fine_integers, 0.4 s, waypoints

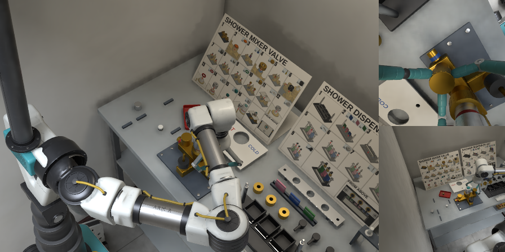R 490 -264 59, 0 0 -100, -37 93 0, 33, tips 0 -22 166, 20 11 166, -20 12 166. Camera -202 -833 1417, 43 44 -79, 75 -66 4
48961,-26384,5859,-5987,30801,-38,3260,0,-2243,16622,1981,1126,16648,-1958,1183,16648

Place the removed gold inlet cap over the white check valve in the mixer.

49010,-26383,4941,-5985,30801,-37,1826,0,-1820,16410,1368,739,16351,-1302,831,16353
